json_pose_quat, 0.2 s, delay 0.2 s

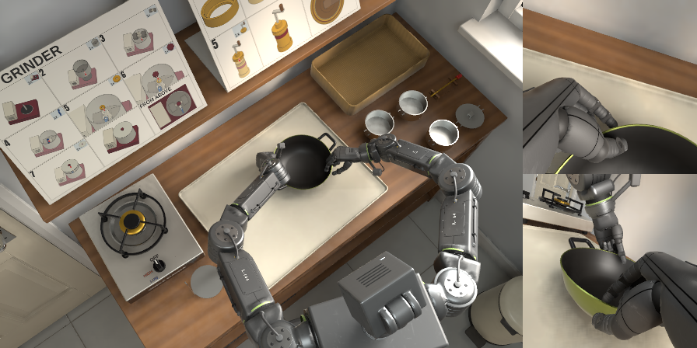R 572 -131 60, -14 53 -84, 55 75 38, 7, tips 13 25 104, 13 52 106, 6 37 62, -8 34 56, -18 33 50. L 683 28 59, 37 -62 -69, -55 -75 37, 6, tips 13 -27 105, 13 -53 106, 6 -37 62, -8 -34 55, -18 -33 50. Base. Camera -1 267 1629, 37 -10 -92, -29 -96 -1
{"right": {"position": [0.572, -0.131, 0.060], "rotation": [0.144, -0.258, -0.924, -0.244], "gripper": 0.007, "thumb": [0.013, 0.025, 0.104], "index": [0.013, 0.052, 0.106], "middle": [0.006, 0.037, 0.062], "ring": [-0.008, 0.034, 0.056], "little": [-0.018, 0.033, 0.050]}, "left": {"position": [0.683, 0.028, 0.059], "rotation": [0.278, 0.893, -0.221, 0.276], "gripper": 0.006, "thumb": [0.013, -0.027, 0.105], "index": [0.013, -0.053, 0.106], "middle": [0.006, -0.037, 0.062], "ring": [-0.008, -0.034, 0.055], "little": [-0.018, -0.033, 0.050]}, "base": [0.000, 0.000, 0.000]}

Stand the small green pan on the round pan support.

{"right": {"gripper": 0.000, "thumb": [0.013, 0.032, 0.104], "index": [0.014, 0.044, 0.105], "middle": [0.005, 0.036, 0.062]}, "left": {"gripper": 0.000, "thumb": [0.013, -0.035, 0.105], "index": [0.014, -0.044, 0.105], "little": [-0.017, -0.033, 0.050]}}
